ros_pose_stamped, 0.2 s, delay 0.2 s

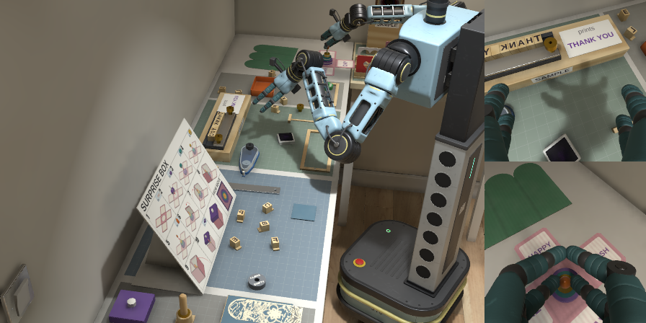R 624 -326 93, 67 -11 -73, -16 -99 0, 0, tips 19 -5 130, 19 8 131, -19 12 131, -19 -13 132. L 472 291 152, 64 9 -77, 14 -99 0, 112, tips 19 66 131, 19 -66 131, -19 -66 131, -19 66 131. Base. Camera -641 1844 1208, 51 -64 -57, -79 -62 0
right_pose: {position: {x: 0.6243, y: -0.3265, z: 0.0929}, orientation: {x: 0.928, y: -0.075, z: 0.364, w: 0.028}}
right_gripper: {position: 0.0000}
right_thumb: {thumb_x: 0.0186, thumb_y: -0.0055, thumb_z: 0.1305}
right_index: {index_x: 0.0186, index_y: 0.0077, index_z: 0.1305}
right_middle: {middle_x: -0.0186, middle_y: 0.0124, middle_z: 0.1314}
right_ring: {ring_x: -0.0186, ring_y: -0.0130, ring_z: 0.1317}
left_pose: {position: {x: 0.4715, y: 0.2911, z: 0.1515}, orientation: {x: -0.937, y: -0.067, z: -0.341, w: 0.022}}
left_gripper: {position: 0.1117}
left_thumb: {thumb_x: 0.0186, thumb_y: 0.0661, thumb_z: 0.1311}
left_index: {index_x: 0.0186, index_y: -0.0661, index_z: 0.1310}
left_middle: {middle_x: -0.0186, middle_y: -0.0661, middle_z: 0.1310}
left_ring: {ring_x: -0.0186, ring_y: 0.0661, ring_z: 0.1310}
base: {forward: 0.0000, left: 0.0000, turn_left: 0.000}

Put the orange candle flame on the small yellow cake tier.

right_pose: {position: {x: 0.6242, y: -0.3269, z: 0.0845}, orientation: {x: 0.928, y: -0.075, z: 0.365, w: 0.029}}
right_thumb: {thumb_x: 0.0186, thumb_y: -0.0038, thumb_z: 0.1297}
right_index: {index_x: 0.0186, index_y: 0.0042, index_z: 0.1290}
right_middle: {middle_x: -0.0186, middle_y: 0.0061, middle_z: 0.1296}
right_ring: {ring_x: -0.0186, ring_y: -0.0066, ring_z: 0.1291}
left_pose: {position: {x: 0.4711, y: 0.2911, z: 0.1517}, orientation: {x: -0.937, y: -0.067, z: -0.341, w: 0.022}}
base: {forward: 0.0002, left: 0.0000, turn_left: 0.000}
